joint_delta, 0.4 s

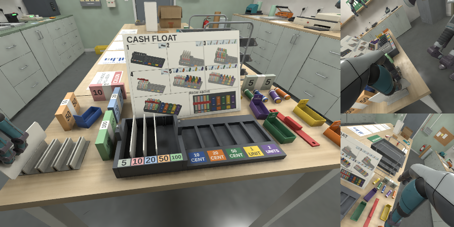R joints 47 110 22 107 105 -79 24, 594 -490 358, 0 0 -100, 100 0 0, 119, tips 21 -14 152, 30 130 154, 6 130 155. L joints 102 87 -53 122 128 -77 -55, 516 339 82, 0 -5 -100, 0 100 -5, 0, tips 21 -48 153, 30 -67 154, 6 -67 155. Torso joints 268. Base. Head -7 39. Camera 267 -10 368, 78 -9 -62, -12 -99 0

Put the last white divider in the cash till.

R500500500499500500499500 L587456492503509466582501t501487496i499508497m500505497 B500500500
